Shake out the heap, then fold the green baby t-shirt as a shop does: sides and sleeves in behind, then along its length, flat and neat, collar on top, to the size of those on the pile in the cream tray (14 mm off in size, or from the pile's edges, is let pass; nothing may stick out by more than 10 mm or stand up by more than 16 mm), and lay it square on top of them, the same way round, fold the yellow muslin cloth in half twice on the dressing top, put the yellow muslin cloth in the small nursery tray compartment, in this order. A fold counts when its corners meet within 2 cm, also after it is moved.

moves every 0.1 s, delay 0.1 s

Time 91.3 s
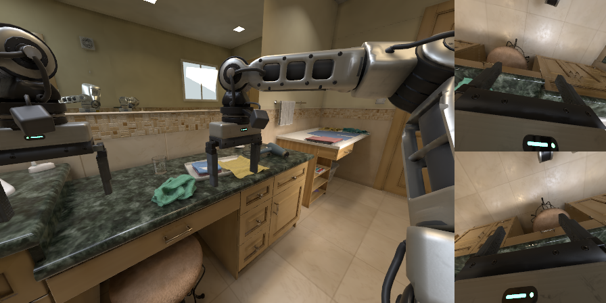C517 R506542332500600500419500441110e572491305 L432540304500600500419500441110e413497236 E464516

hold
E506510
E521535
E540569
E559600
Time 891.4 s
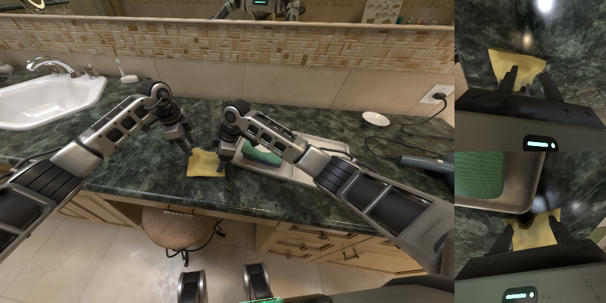C548 R493613338474597499505500400073e563574295 L469602345526597501498500600050e417564284 E494548

hold
R500501499
hold
hold
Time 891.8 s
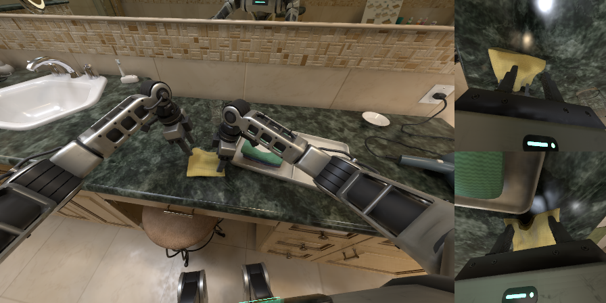C548 R493613337474597499505500400070e563574295 L469602345526597501498500600050e417564284 E494548

hold
R500501501500500500504
hold
R500501501500500500503
R500501502
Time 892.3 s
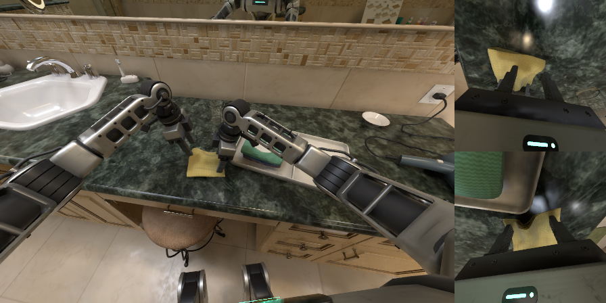C548 R493613337474597499505500400077e563574295 L469602345526597501498500600050e417564284 E494548

R500501502500500500504
R500501503
R500501503500500500504
R500501503
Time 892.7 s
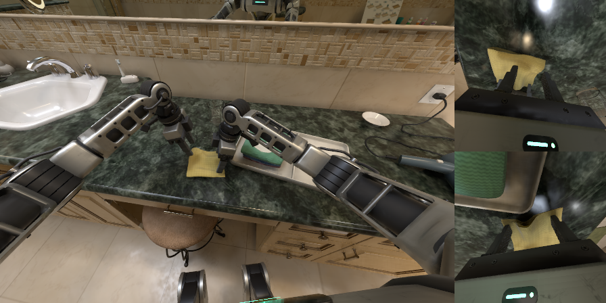C548 R493613338474597499506500400084e562573295 L469602345526597501498500600050e417564284 E494548

R500501502500500500503
R500501503
R500501503501500500503
hold
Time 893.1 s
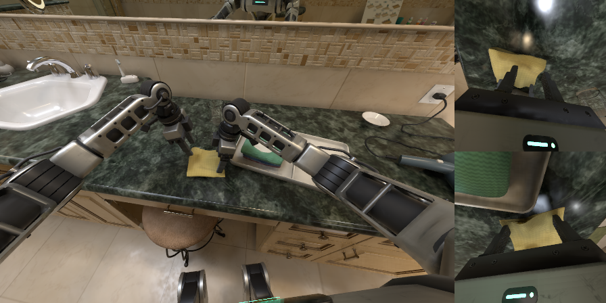C548 R493613339474597499506500400090e562573295 L469602345526597501498500600050e417564284 E494548

R500501502500500500503
hold
R500501502
hold
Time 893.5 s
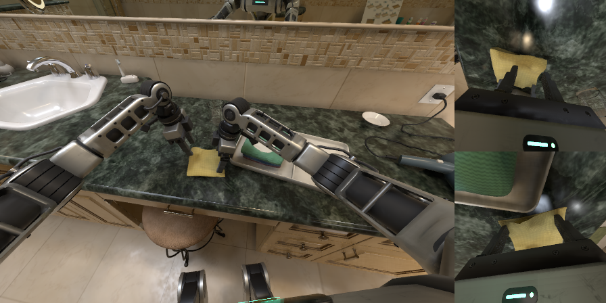C548 R493613340474597499506500400093e562573296 L469602345526597501498500600050e417564284 E494548

R500500502500500500503
R500499502
R500498501
R500496500
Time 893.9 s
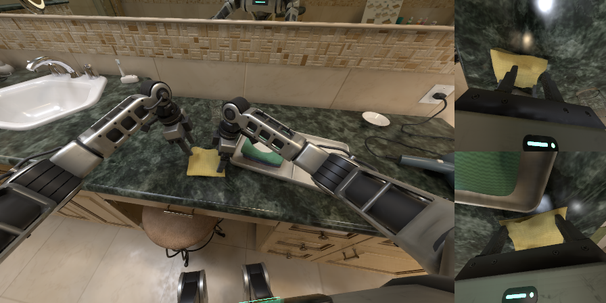C548 R493613340475597498506500400096e562572296 L469602345526597501498500600050e417564284 E494548

R500495500
R500494500
R500493500
R500492500
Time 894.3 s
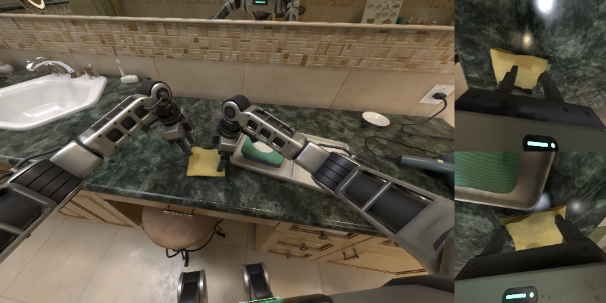C548 R493611340474597499506500400096e562572296 L469602345526597501498500600050e417564284 E494548

R500492501500500500494
R501492502
R502491502500501500488
R503490503500502500500
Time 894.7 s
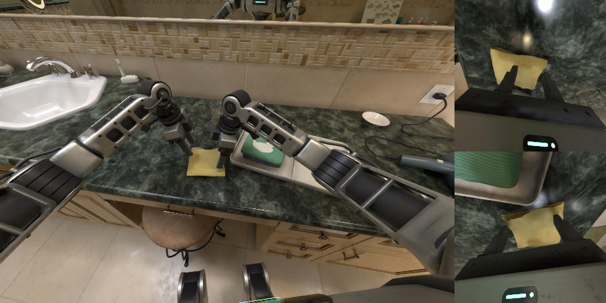C548 R493607341474597499505500400079e562570297 L469602345526597501498500600050e417564284 E494548

R503491503500502500492
R503492503500502500500
R503495503
hold
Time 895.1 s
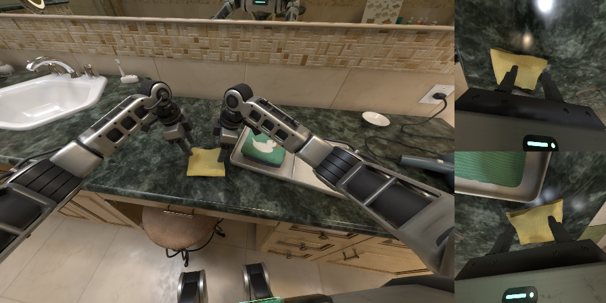C548 R494603342474597500502500400070e563569298 L469602345526597501498500600050e417564284 E494548

R500500500
hold
hold
R501499497 L504503500500500498495
R502498494 L507507500500500496488
